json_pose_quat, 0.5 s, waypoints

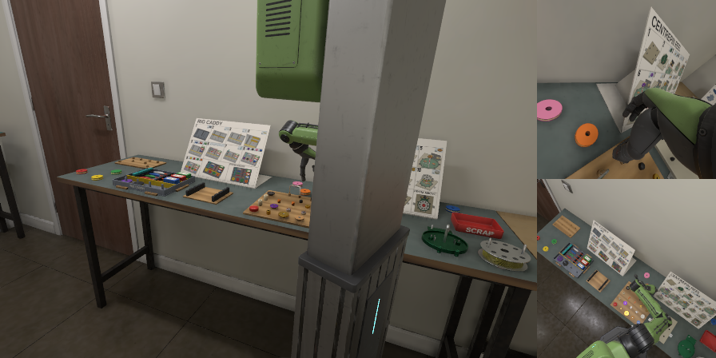R 297 -452 92, -2 -4 -100, -54 -84 5, 59, tips 15 10 125, 24 83 126, 6 84 125, -10 40 66. Base. Camera -307 497 455, 63 -71 -32, -74 -67 3
{"arm": {"position": [0.297, -0.452, 0.092], "rotation": [0.024, 0.959, -0.283, -0.005], "gripper": 0.059, "thumb": [0.015, 0.010, 0.125], "index": [0.024, 0.083, 0.126], "middle": [0.006, 0.084, 0.125], "ring": [-0.010, 0.040, 0.066]}, "base": [0.000, 0.000, 0.000]}

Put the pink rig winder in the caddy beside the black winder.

{"arm": {"position": [0.385, -0.505, 0.067], "rotation": [-0.006, 1.000, -0.016, -0.003], "index": [0.024, 0.084, 0.126], "middle": [0.006, 0.084, 0.126], "ring": [-0.010, 0.041, 0.065]}}
